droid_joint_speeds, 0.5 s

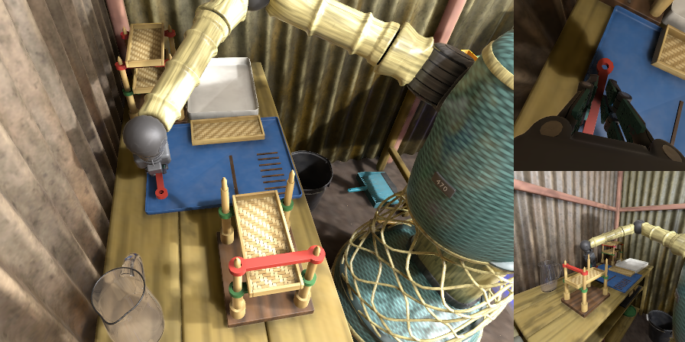R joints 112 46 55 97 85 93 143, 770 -397 61, -5 -49 -87, -99 11 0, 16. Torso joints 431. Camera 792 303 766, -28 -61 -74, -93 38 4

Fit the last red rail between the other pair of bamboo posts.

[0.22, 0.06, 0.08, 0.37, -0.05, 0.06, -0.30, 1.00, -0.001]
